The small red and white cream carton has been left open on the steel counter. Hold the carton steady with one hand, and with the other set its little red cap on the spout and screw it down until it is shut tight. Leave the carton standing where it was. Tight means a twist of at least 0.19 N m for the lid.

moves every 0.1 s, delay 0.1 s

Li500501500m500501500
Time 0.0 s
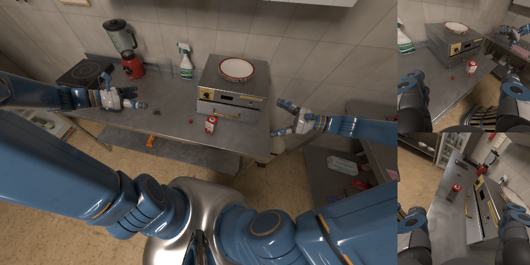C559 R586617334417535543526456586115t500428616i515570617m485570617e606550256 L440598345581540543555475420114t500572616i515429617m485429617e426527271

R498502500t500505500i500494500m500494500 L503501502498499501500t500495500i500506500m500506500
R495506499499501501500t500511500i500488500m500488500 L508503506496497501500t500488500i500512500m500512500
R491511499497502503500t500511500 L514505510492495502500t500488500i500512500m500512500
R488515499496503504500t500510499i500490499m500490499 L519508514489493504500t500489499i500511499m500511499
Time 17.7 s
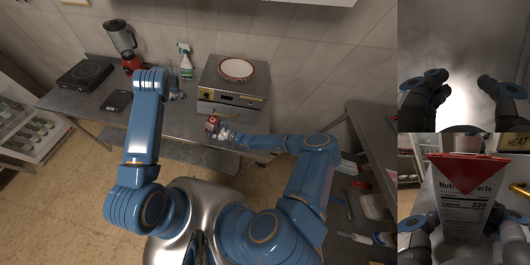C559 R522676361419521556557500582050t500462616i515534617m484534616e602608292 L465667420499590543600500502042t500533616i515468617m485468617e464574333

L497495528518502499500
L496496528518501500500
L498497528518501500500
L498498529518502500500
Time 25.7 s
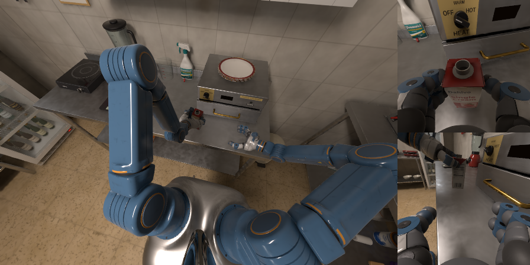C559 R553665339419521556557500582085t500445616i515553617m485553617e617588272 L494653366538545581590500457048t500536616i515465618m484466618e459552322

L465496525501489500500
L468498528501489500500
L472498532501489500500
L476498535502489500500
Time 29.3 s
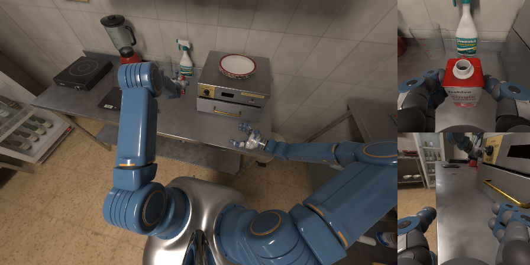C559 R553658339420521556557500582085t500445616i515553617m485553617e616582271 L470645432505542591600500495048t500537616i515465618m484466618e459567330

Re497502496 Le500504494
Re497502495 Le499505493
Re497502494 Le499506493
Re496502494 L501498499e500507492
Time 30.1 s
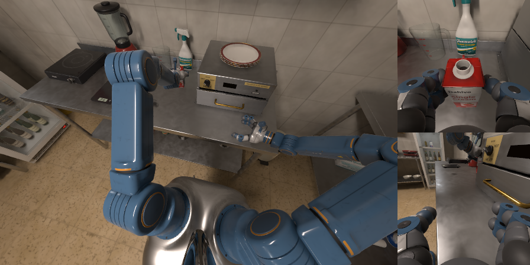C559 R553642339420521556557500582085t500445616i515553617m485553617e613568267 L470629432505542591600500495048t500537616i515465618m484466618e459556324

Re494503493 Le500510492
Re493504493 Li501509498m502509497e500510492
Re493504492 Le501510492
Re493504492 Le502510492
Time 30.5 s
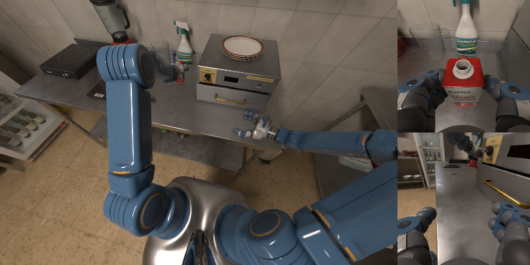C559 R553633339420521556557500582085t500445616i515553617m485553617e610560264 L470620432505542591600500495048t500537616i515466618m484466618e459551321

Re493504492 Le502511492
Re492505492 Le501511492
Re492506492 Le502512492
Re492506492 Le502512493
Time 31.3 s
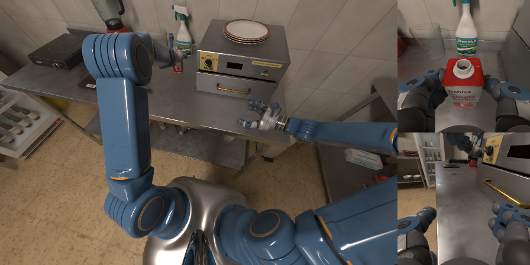C559 R553615339420521556557500582085t500445616i515553617m485553617e603546257 L470602432505542591600500495048t500537616i516466618m485466617e461543314

Re495505495 Le502509496
R500500500e496505496 Le501507497
Re497504497 Le501506497
Re497503498 Le501505498
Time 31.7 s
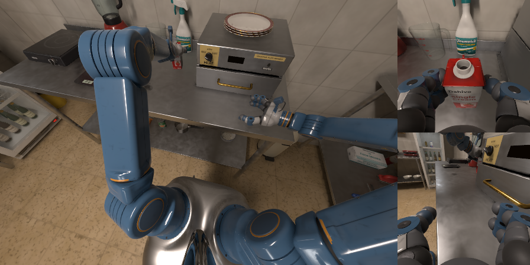C559 R553608339419521556557500582085t500445616i515553617m485553617e600542254 L470596432505542591600500495048t500537616i516466618m485466617e462541312

hold
R500501499
Re500502499 Le500502499
hold
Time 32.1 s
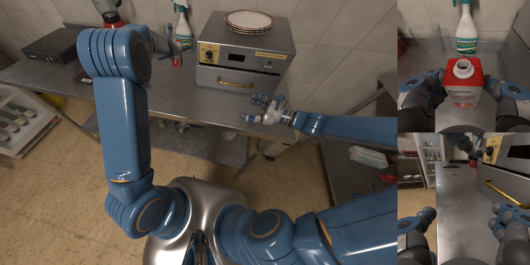C559 R553607339419521556557500582085t500445616i515553617m485553617e599542253 L470593432505542591600500495048t500537616i516466618m485466617e462541311

hold
Li499508497
hold
hold
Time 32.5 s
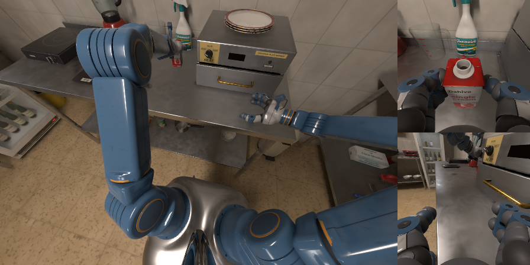C559 R553606339419521556557500582085t500445616i515553617m485553617e599541253 L470593432505542591600500495048t500537616i516466618m485466617e462541311

L500500501501500500500
L500499505503500500500
L500499510506500500500
L501499515509500500500
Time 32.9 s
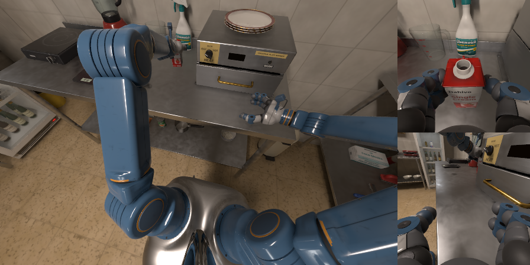C559 R553606339419521556557500582085t500445616i515553617m485553617e599541253 L470593434505539592600500495048t500537616i515466617m485466617e461542313

L500499518511500500500
L501499518512501499500
L501499518512500499500
L500500519511500500500
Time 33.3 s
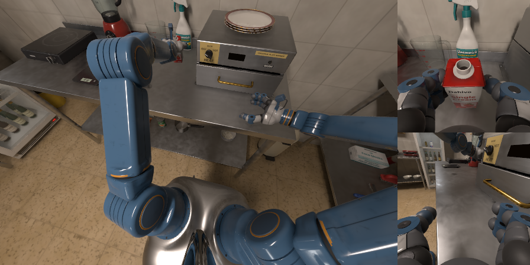C559 R553606339420521556557500582085t500445616i515553617m485553617e599541253 L470593441505526596600500495048t500537616i515466617m485466617e459548318

L501501519511500500500e502522516
L500500519512500499500e503524516
L501500518512500499500
L501501518511500500500
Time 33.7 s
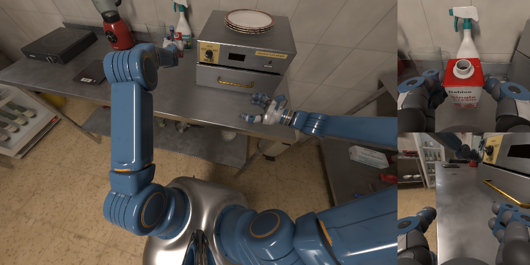C559 R553606339420521556557500582085t500445616i515553617m485553617e599541253 L471594449505510599600500495048t500537616i515466617m484466617e459557325

L501502519511500500500
L501503519511500499500
L500504517508500499500
L500503516504500500500
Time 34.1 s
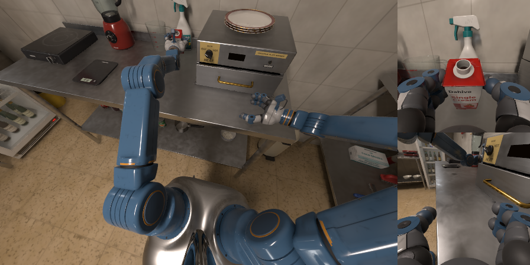C559 R553606339420521556557500582085t500445616i515553617m485553617e599541253 L471595458505494600600500495048t500537616i515466617m484466617e460571332

R500499499 L500503513
L501503510
L500503506
L500501503
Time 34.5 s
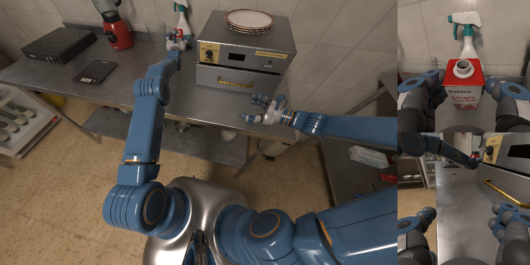C559 R553606339420521556557500582085t500445616i515553617m485553617e599541253 L471597464505491599600500495048t500537616i515466617m484466617e462584335

hold
L500499499
hold
hold
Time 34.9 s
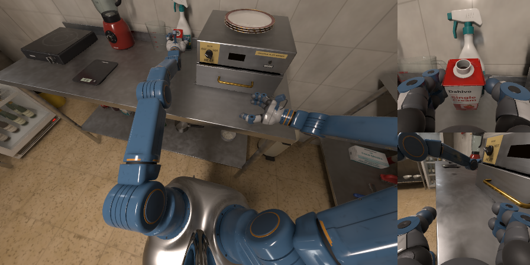C559 R553606339419521556557500582085t500445616i515553617m485553617e599541253 L471598465505491599600500495048t500537616i515466617m484466617e462586336

L500500502502500500500
L501501504503500500500
L500503505503500500500
L500504503
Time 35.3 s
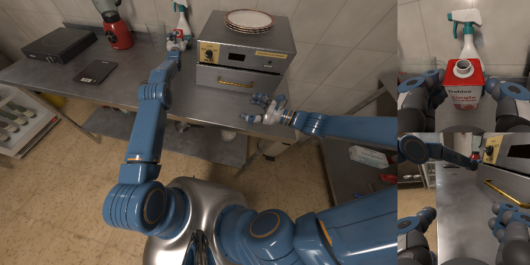C559 R553606339419521556557500582085t500445616i515553617m485553617e599541253 L471598466505489599600501495048t500537616i515466617m484466617e463590336

L500505501502500500500
L500505500
L500505499
L500503498
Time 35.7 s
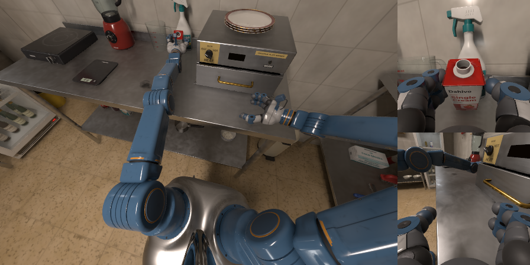C559 R553606339419521556557500582085t500445616i515553617m485553617e599541253 L471601467505486599600501495048t500537616i515466617m484466617e464598337

L500501495
L500502490
L499503484
L499503479
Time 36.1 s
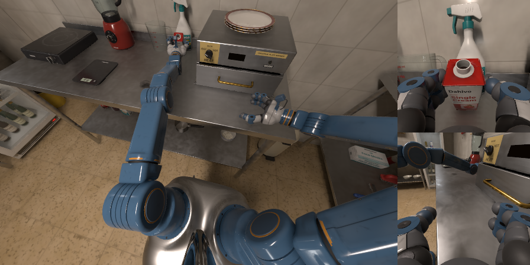C559 R553606339419521556557500582085t500445616i515553617m485553617e599541253 L471603465505486599600501495048t500537616i515466617m484466617e463592336

L499500477
L499495477
L499487481
L499479487
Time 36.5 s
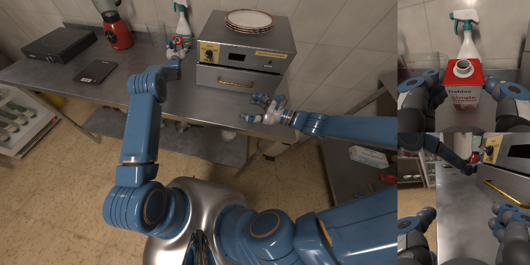C559 R553606339419521556557500582085t500445616i515553617m485553617e599541253 L471603456505486599600501495048t500537616i515466617m484466617e460576333

L500475499
L501475510
L501477518
L501480522
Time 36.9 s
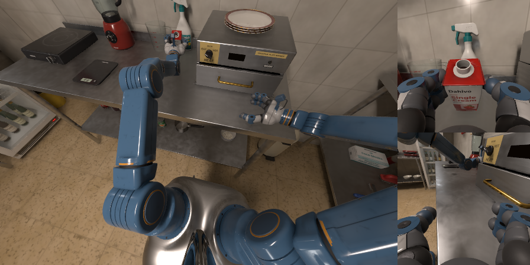C559 R553606339419521556557500582085t500445616i515553617m485553617e599541253 L471593456505486599600501495048t500537616i515466617m484466617e459571332

L501484523i501508498
L501488521
L500492514
L499495508
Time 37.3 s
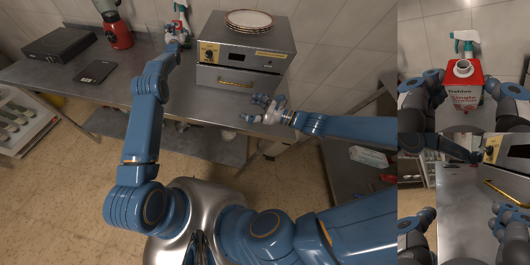C559 R553606339420521556557500582085t500445616i515553617m485553617e599541253 L471587465505486599600501495048t500537616i515466617m484466617e462582335

hold
L500498500
hold
hold
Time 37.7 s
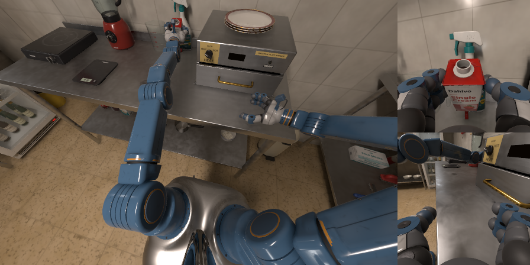C559 R553606339420521556557500582085t500445616i515553617m485553617e599541253 L471586467505486599600501495048t500537616i516466617m484466617e463588336

L500506499500500500500
L500513499499500500500
L499518499
L499519500499500500500
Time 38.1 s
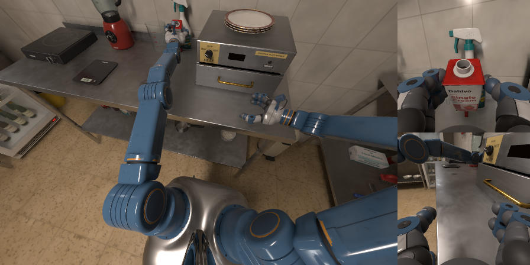C559 R553606339419521556557500582085t500445616i515553617m485553617e599541253 L471589467505487599600501495048t500537616i516466617m484466617e463589336

L499520500498500500500
L499518501
L500514500
L500510500
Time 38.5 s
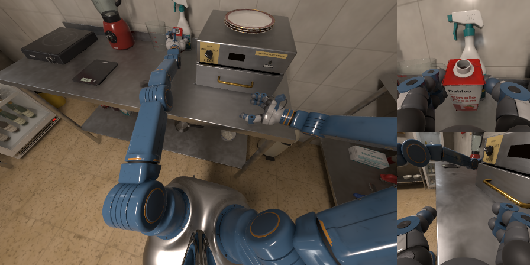C559 R553606339419521556557500582085t500445616i515553617m485553617e599541253 L471598468505490599600501495048t500537616i516466617m485466617e463594337

L500506499
L500505499
L500503500
L500502500
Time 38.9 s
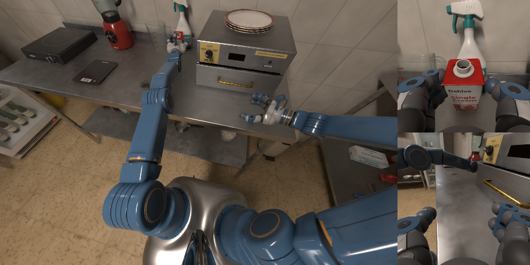C559 R553606339419521556557500582085t500445616i515553617m485553617e599541253 L471601467505490599600501495048t500537616i516466617m485466617e463596337

L500501499
hold
hold
L500500499
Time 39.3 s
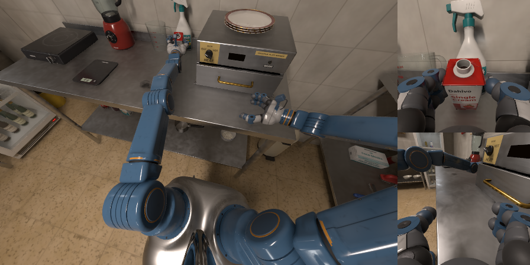C559 R553606339419521556557500582085t500445616i515553617m485553617e599541253 L471602468505490599600501495048t500537616i516466617m485466617e463597337

L499501497
L499501495
L500501494
L500501492
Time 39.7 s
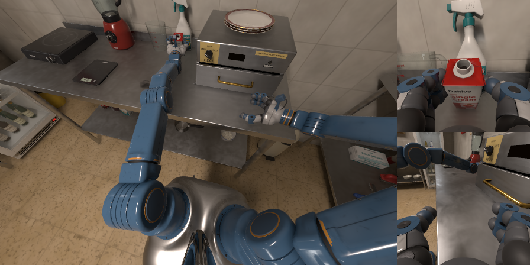C559 R553606339419521556557500582085t500445616i515553617m485553617e599541253 L471603467505489599600501495048t500537616i516466617m485466617e462593337

L500500491
L500497490e500479496
L500495491
L499490493
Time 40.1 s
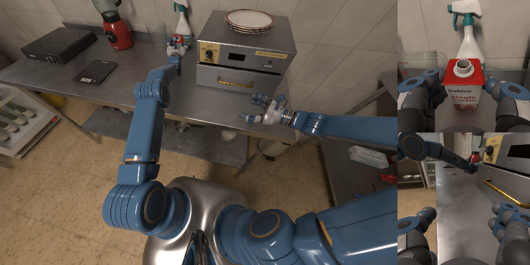C559 R553606339419521556557500582085t500445616i515553617m485553617e599541253 L471603463505490599600501495048t500537616i516466617m485466617e461585335

L499484496
L500476501
L501473506
L501473511
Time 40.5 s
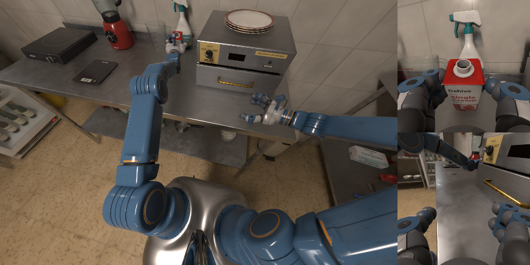C559 R553606339419521556557500582085t500445616i515553617m485553617e599541253 L471597462505490599600501495048t500537616i516466617m485466617e461579334

L500477512
L500481509
L500486506
L500492502
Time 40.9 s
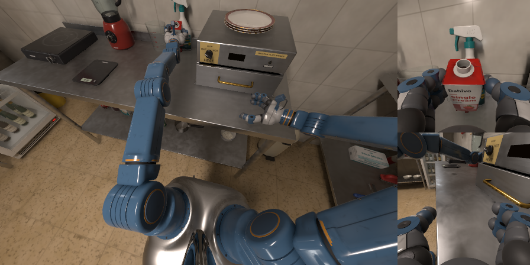C559 R553606339420521556557500582085t500445616i515553617m485553617e599541253 L471588466505490599600501495048t500537616i516466617m485466617e462584335

L500497500
hold
Lt500491498i499508497
L500500499
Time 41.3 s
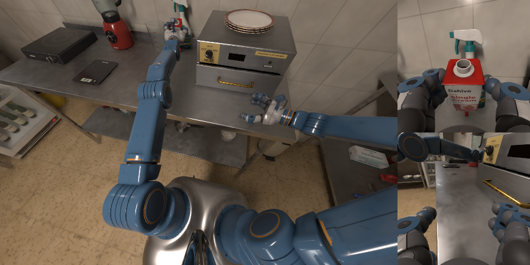C559 R553606339419521556557500582085t500445616i515553617m485553617e599541253 L471586467505490599600501495048t500537616i516466617m485466617e463587336

L500505499
L500511499
L500517499
L500520500
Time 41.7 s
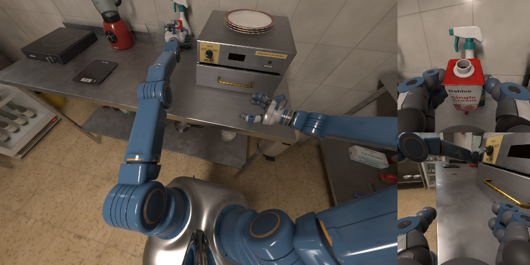C559 R553606339419521556557500582085t500445616i515553617m485553617e599541253 L471589467505490599600501495048t500537616i515466617m485466617e463588336

L500521500
L499518501
L499514500
L500510500
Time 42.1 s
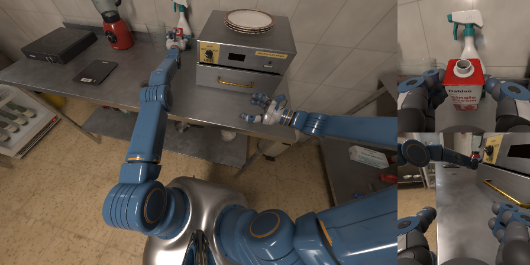C559 R553606339419521556557500582085t500445616i515553617m485553617e599541253 L471598468505490599600501495048t500537616i515466617m485466617e463594337

L501506500
L500504499
L500503499
L500502499
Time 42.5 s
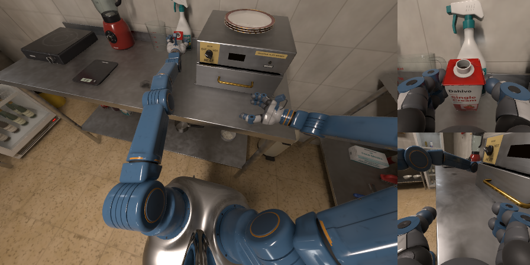C559 R553606339419521556557500582085t500445616i515553617m485553617e599541253 L471602468505490599600501495048t500537616i515466617m485466617e463597337

L500502498
L499501496
L500501494
L500501494
